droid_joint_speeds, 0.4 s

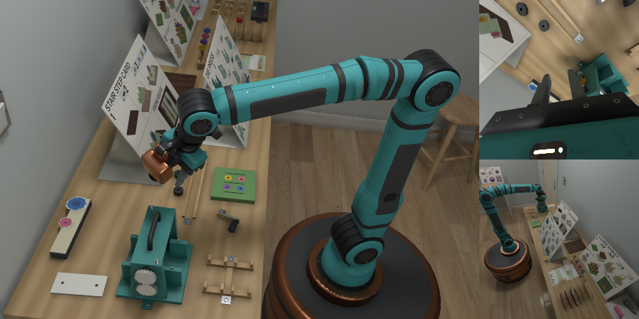R joints 5 -6 106 -9 67 -35, 638 -77 969, 21 -16 -96, -51 82 -25, 33. Camera 801 752 1783, -28 -69 -66, -95 30 9

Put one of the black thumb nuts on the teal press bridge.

[0.29, 0.10, 0.00, 0.18, 0.21, 0.28, 0.66]
